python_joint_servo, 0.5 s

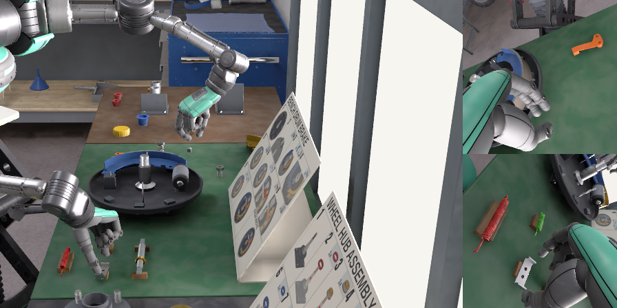R joints 61 37 -55 60 99 -79 -106, 572 -211 42, 25 8 -96, -36 93 -2, 34, tips 15 13 124, 15 81 125, 6 44 74, -10 40 66, -22 39 60. L joints 99 40 -112 57 129 -99 -119, 499 300 122, -6 13 -99, 70 71 5, 15, tips 15 -32 124, 24 -62 125, 7 -61 125, -10 -40 66, -21 -39 60. Torso joints 273. Base. Camera 1338 -1214 800, -40 83 -39, 90 44 2
right.servo_j([1.068, 0.650, -0.956, 1.043, 1.729, -1.380, -1.853])
right.gripper.move(0.034)
right.move_thumb(0.015, 0.013, 0.124)
right.move_index(0.015, 0.081, 0.125)
right.move_middle(0.006, 0.044, 0.074)
right.move_ring(-0.010, 0.040, 0.066)
right.move_little(-0.022, 0.039, 0.060)
left.servo_j([1.727, 0.703, -1.959, 0.989, 2.259, -1.720, -2.082])
left.gripper.move(0.015)
left.move_thumb(0.015, -0.032, 0.124)
left.move_index(0.024, -0.062, 0.125)
left.move_middle(0.007, -0.061, 0.125)
left.move_ring(-0.010, -0.040, 0.066)
left.move_little(-0.021, -0.039, 0.060)
torso.move(0.273)
base.move(0.000, 0.000, 0.000)

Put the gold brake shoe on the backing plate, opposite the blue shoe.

right.servo_j([1.068, 0.649, -0.957, 1.042, 1.729, -1.380, -1.853])
right.gripper.move(0.035)
right.move_thumb(0.015, 0.012, 0.124)
right.move_ring(-0.010, 0.040, 0.067)
right.move_little(-0.021, 0.039, 0.060)
left.servo_j([1.695, 0.812, -1.935, 0.886, 2.391, -1.494, -1.736])
